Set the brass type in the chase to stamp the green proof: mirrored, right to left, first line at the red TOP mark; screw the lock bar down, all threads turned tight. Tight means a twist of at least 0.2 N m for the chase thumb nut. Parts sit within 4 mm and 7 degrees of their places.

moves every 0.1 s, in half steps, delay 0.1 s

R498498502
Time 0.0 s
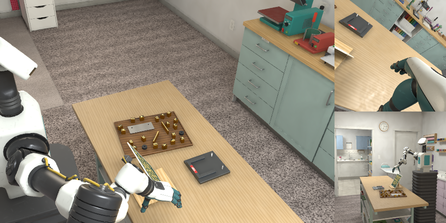C538 R503751440500600500593500537096t515488623i521606624m504606625r487607622l472604602e465657365

R500498502
R504496500498500498500
R510492493496502498500
R515488487496504496500
R518486479494504494500
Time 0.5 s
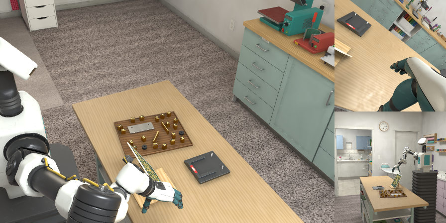C538 R504750438501600498593500536096t515488623i521606624m504606625r487607622l472604602e465657365

R524484470492504495500
R527480464490504495500
R527478458488504495500
R525480454486504497500
R522480452484504501500
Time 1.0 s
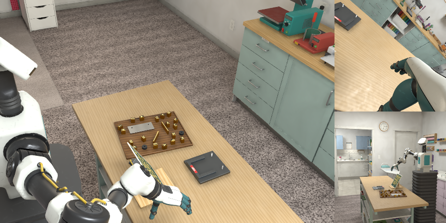C538 R511746428505599490595499532096t515488623i521606624m504606625r487607622l472604602e459662358

R518480448482504503500
R512484449484502507500
R504488452485498511500
R497490456487492515500
R489492463487488519500
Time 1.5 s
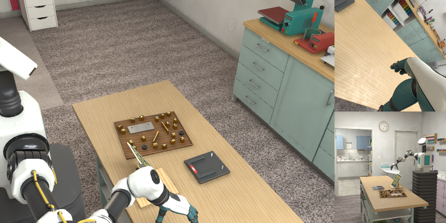C538 R514743414498597476595509531096t515488623i521606624m504606625r487607622l472604602e452671350

R484496473492482523500
R477498484494476527500
R472500496498468528500
R468498506502462526500e496572500
R467496519506454526500e498578506
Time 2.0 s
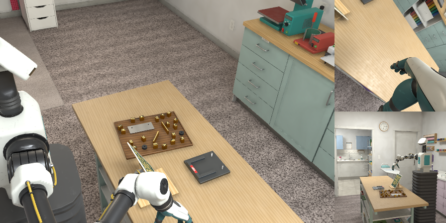C538 R508742408483594470582530549096t515488623i521606624m504606625r487607622l472604602e448687346

R466492527510448525500e505574512
R464492533514442523500
R467482541515438517500
R467480543519436515500
R469478546521434510500
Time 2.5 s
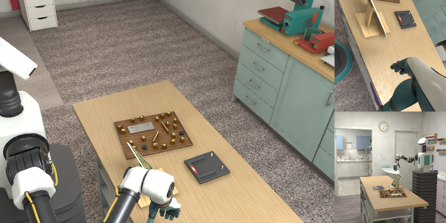C538 R499740415480594471541535584096t515488623i521606624m504606625r487607622l472604602e449705349

R471474544523432506500
R473472544524434504500
R475472540522438502500
R477472538522440498500
R478472534522444496500
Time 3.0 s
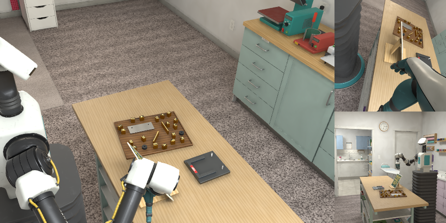C538 R492734426490598482484516597096t515488623i521606624m504606625r487607622l472604602e456719359

R480474530520450496500
R484476525518456497500
R488480521516464497500
R489482517512472497500
R491486513510480497500
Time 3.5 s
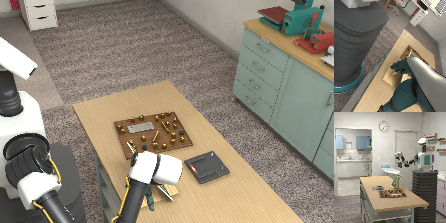C538 R488729433498600497447502585096t515488623i521606624m504606625r487607622l472604602e462724367

R495490508506488498500
hold
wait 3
R498498504
R496496504
hold
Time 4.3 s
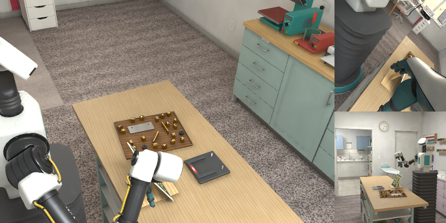C538 R487728434500600500441500581096t515488623i521606624m504606625r487607622l472604602e463725368

R498496504
hold
hold
hold
B500501500
B499503499
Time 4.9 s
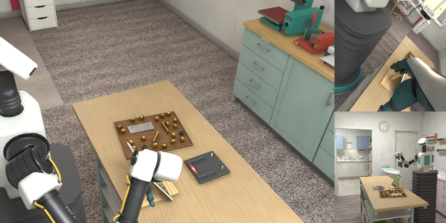C538 R487727434500600500441500581096t515488623i521606624m504606625r487607622l472604602e463725369

B498506497
B496508496
B495511495
B494514494
B494517493
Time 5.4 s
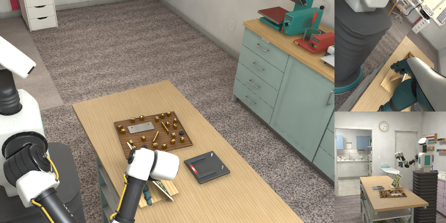C538 R485728436500600500442500582096t515488623i521606624m504606625r487607622l472604602e460725371

B493519492
B492521490
B491524489
B490527488
B489529487
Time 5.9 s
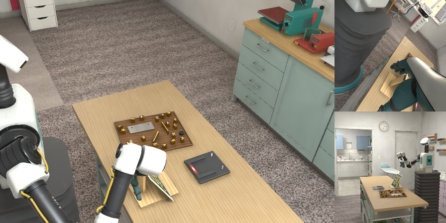C538 R476728441500600500445500583096t515488623i521606624m504606625r487607622l472604602e449725377

B487532486
B487534486
B486536484
B485538483
B484540482
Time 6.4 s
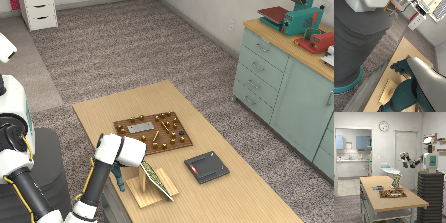C538 R463727451500600500449500586096t515488623i521606624m504606625r487607622l472604602e432725388

B484542481
B484544480
B483546480
B482549479
R498496504 B481550479
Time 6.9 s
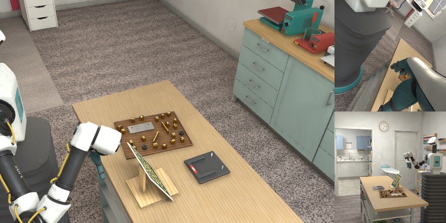C538 R446727464500600500456500590096t515488623i521606624m504606625r487607622l472604602e411725403

B480552477
B480552477
B480553476
B479556475
B479557475
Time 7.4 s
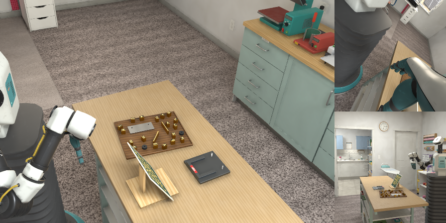C538 R426727482500600500463500593096t515488623i521606624m504606625r487607622l472604602e387725424

B479557475
B478558475
B478559474
B478561473
B477562473
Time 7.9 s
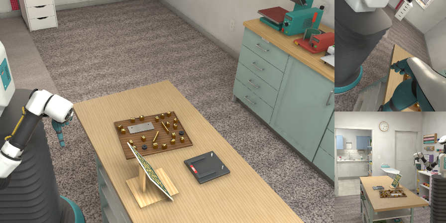C538 R407727503500600500472500596096t515488623i521606624m504606625r487607622l472604602e362725450

B477562473
B477563473
B477563472
B477562473
B477562472
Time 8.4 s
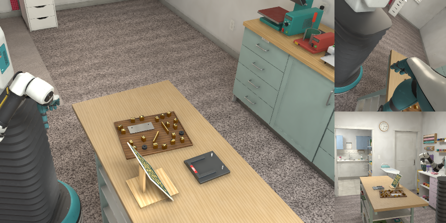C538 R388727529500600500482500598096t515488623i521606624m504606625r487607622l472604602e338725480

B477563472
B477562473
B476563473
B477562473
B477561473
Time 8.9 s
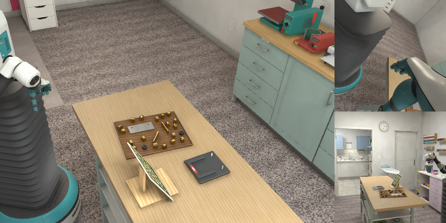C538 R372727556500600500492500600096t515488623i521606624m504606625r487607622l472604602e317725512

B477561473
B478560473
B479559474
B479558475
B479557475
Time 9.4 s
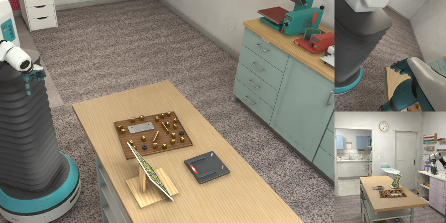C538 R359727584500600500502500600096t515488623i521606624m504606625r487607622l472604602e300725546

B479556475
B479554476
B480553477
B481552477
B481550478
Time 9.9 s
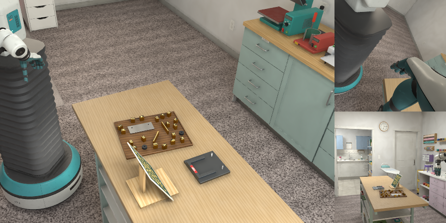C538 R350727610500600500511500599096t515488623i521606624m504606625r487607622l472604602e288725578

B481549479
B482547480
B483545480
B484542481
B484541481
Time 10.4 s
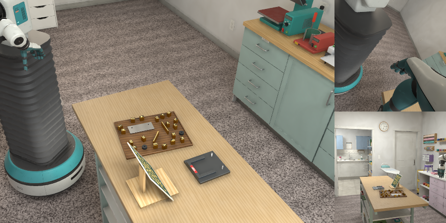C538 R344727634500600500519500598096t515488623i521606624m504606625r487607622l472604602e279725606

B485539483
B486537484
B487534485
B488532486
B489530487
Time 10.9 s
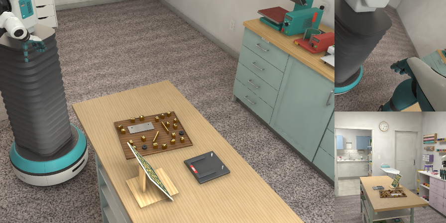C538 R340727653500600500525500597096t515488623i521606624m504606625r487607622l472604602e274725629

B490527488
B490525489
B491523490
B492520491
B493517492
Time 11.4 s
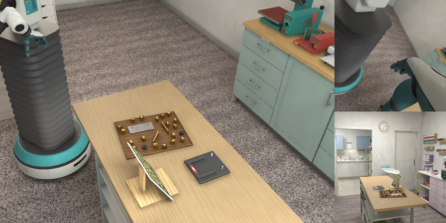C538 R338727666500600500529500596096t515488623i521606624m504606625r487607622l472604602e271725646

B494515493
B495512495
B496509496
B498507497
B499505498
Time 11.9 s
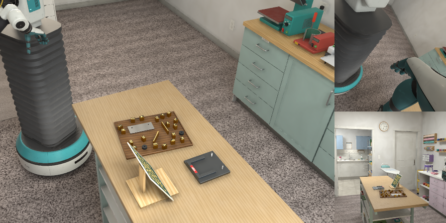C538 R338727673500600500531500595096t515488623i521606624m504606625r487607622l472604602e270724654

hold
B500503498
B500508494
B500514490
B500519486
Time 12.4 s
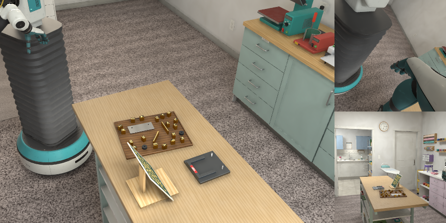C538 R337728674500600500533500595096t515488623i521606624m504606625r487607622l472604602e270725657

B500525482
B501531478
B501535475
B501540472
B501545468
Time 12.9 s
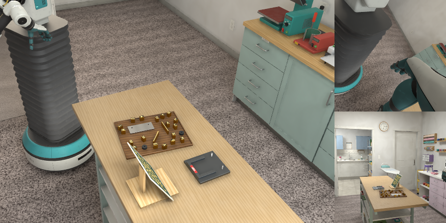C538 R339727685500600500539500592096t515488623i521606624m504606625r487607622l472604602e271725671

B502549465
B502553462
B502557459
B502560457
B503563455
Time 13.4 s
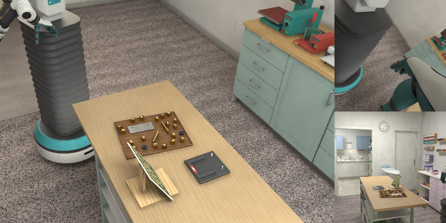C538 R344727702500600500551500586096t515488623i521606624m504606625r487607622l472604602e275725698

B503566453
B503570451
B503572449
B503572448
B504572448
